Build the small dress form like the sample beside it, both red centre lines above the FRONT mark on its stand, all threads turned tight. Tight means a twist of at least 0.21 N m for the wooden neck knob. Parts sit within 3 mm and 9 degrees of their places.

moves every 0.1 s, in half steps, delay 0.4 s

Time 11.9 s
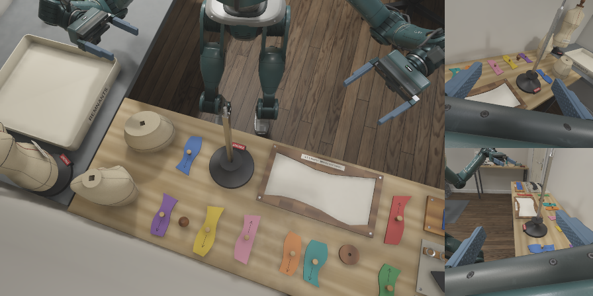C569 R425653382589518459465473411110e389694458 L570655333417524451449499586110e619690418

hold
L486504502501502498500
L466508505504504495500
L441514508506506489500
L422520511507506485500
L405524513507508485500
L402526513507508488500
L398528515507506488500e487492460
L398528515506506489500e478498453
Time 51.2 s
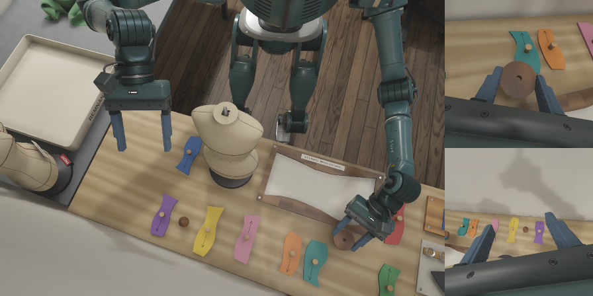C569 R453631298498567426400500503079e416632392 L569714258453571447426501567051e613689359

L450416555502520501500
L450414552500516503500
L451414548500512500500
L449414547500512500500e472470474
L448414546500510500500e465468473
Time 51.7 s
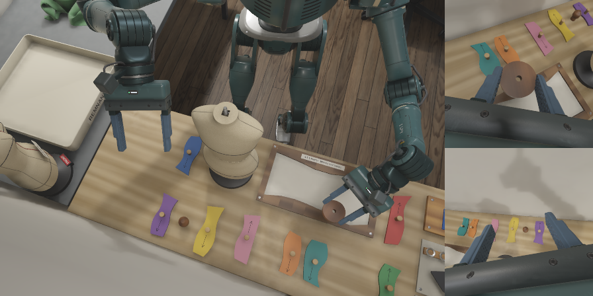C569 R453631298498567426400500503079e416632392 L556690277439571464449500586051e616686357

L449416544502506501500e465464473
L450414542500506500500e463458472
L449414541
L443414545500504500500e469446474
L442420546502504501500e475438476
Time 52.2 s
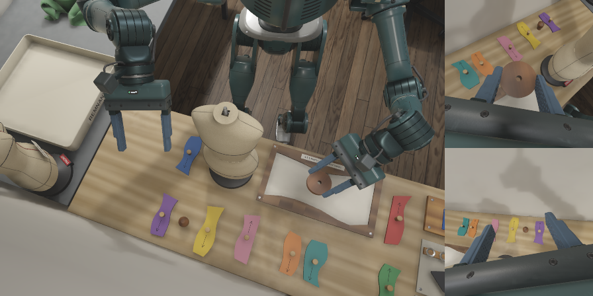C569 R453631298498567426400500503079e416632392 L543667290435571472460500592051e610678351

L441422548e470440480
L437426550499502502500e473432482
L434432553e465436486
L432438554e452444491
L430452555502500501500
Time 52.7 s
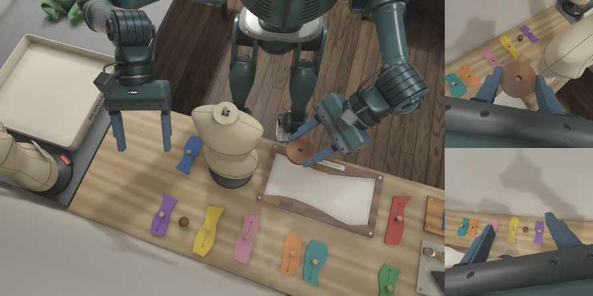C569 R452631298497567426400500503079e416632392 L530646301434571474463500593051e601664344

L433462552
L447476540500498500500
L465488526
L482496514
hold
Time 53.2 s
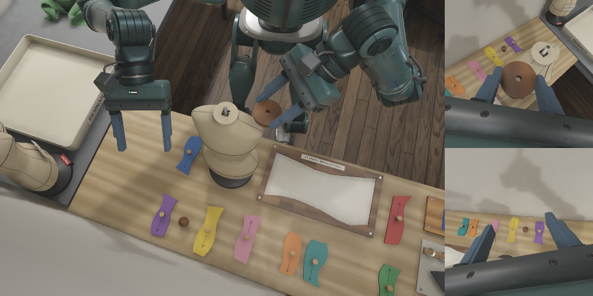C569 R453631298497567426400500503079e416632392 L510627316434571475464500593051e590648340

hold
hold
L489502494
L476504489
L462506487
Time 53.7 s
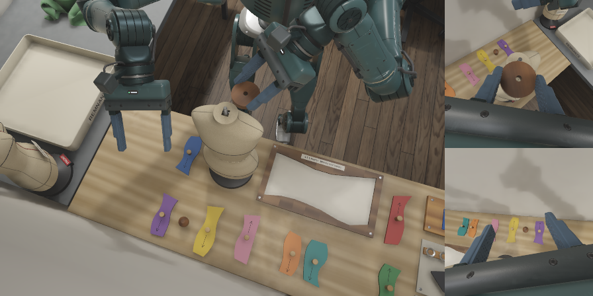C569 R453631298497567426400500503079e416632392 L502623323434571474463500593051e584644341

L459506484
L465506486
L477504490
L489506494
L497510498
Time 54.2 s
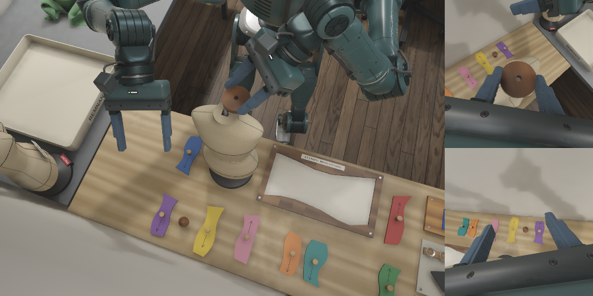C569 R453631298497567426400500503079e416632392 L496624320434571474463500593051e581643341

L500514500
L500514500
hold
hold
L500500500
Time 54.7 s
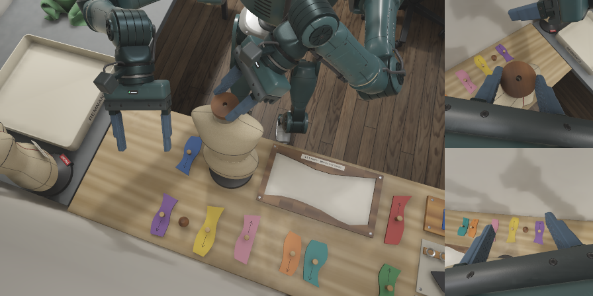C569 R453631298497567426400500503079e416632392 L492626319434571474463500593051e577643342

hold
L500502500
L500508500
L500516500501500498500
L500522500e499520502
L500520500
L499512502
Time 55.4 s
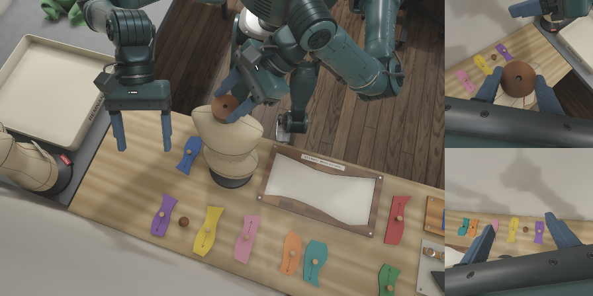C569 R453631298498567426400500503079e416632392 L492628319434571474463500593051e578644342

L500504500
hold
hold
R496520492500498500477 L500500500500500500525
R493544482500496500500
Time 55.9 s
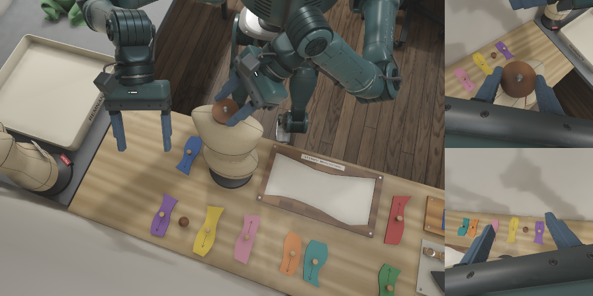C569 R453631298498567426400500503079e416632392 L491632319434571475463499593051e578648342

R489572474503492500500
R487588470503490500500 L503496500
R490600470503490500500 L514486505
R495606471500490500500 L527472511
R499606474500490500500 L545458517
R501608478502490501500 L560452523499498502500e540472493
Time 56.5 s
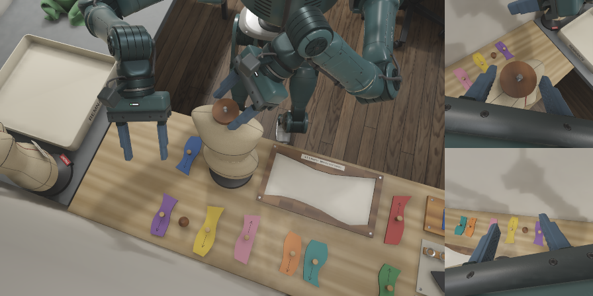C569 R451640295500568426400500500057e415636392 L492632319434571474463499593072e578648342

R508608483503492500500e503536500 L572482527498492506500e566496492
R512606487501492498500 L575522530497486508500
R514608488500492500500 L574552528494482511500
R512610487502492501500 L568562526494480511500
R511608486502494501500 L562562524494482511500
